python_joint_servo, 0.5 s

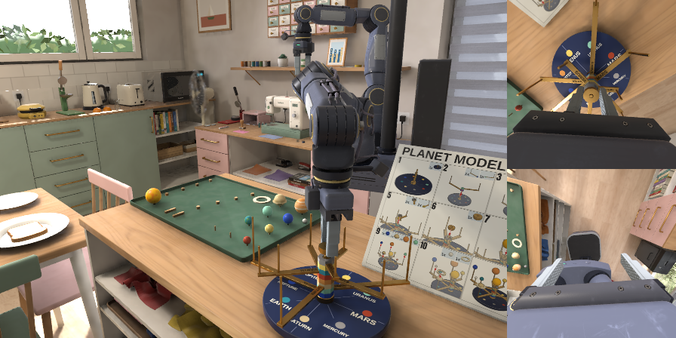R joints -19 6 15 91 -18 94 34, 353 -131 1247, 0 0 -100, 0 -100 0, 110. L joints 85 50 -49 40 44 82 96, -45 801 976, 0 0 -100, -51 86 0, 30. Torso joints 577. Base. Camera -215 1416 1317, 45 -85 -29, -89 -46 -3
right.servo_j([-0.327, 0.106, 0.254, 1.588, -0.317, 1.646, 0.590])
right.gripper.move(0.110)
left.servo_j([1.490, 0.868, -0.849, 0.693, 0.768, 1.430, 1.679])
left.gripper.move(0.030)
torso.move(0.577)
base.move(0.000, 0.000, 0.000)

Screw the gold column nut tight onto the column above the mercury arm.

right.servo_j([-0.328, 0.108, 0.255, 1.587, -0.317, 1.647, 0.592])
left.servo_j([1.489, 0.877, -0.845, 0.698, 0.769, 1.416, 1.678])
left.gripper.move(0.000)
